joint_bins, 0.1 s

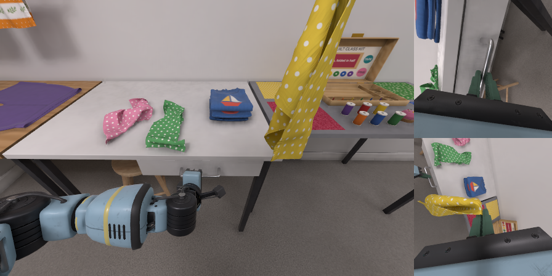R joints 163 38 -66 87 88 -99 -42, 541 -203 1269, 73 17 -66, 67 1 74, 2. L joints 98 24 -93 109 1 -77 3, 586 29 710, 85 -14 -50, -51 1 -86, 12. Torso joints 266. Base. Head 0 40. Camera 241 0 1177, 77 0 -64, 0 -100 0

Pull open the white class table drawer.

128 128 128 128 128 128 128 0 128 128 128 129 128 127 128 16 128 128 128 128 128 128
